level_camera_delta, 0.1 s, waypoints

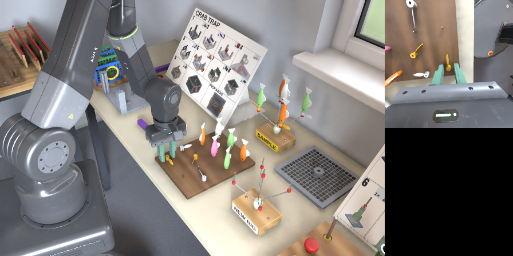R -71 748 777, 0 100 0, -86 0 -51, 25. Base. Camera 1548, 1 64 77, 100 -1 0

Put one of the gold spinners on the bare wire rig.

R500504500500500500500 B500500500
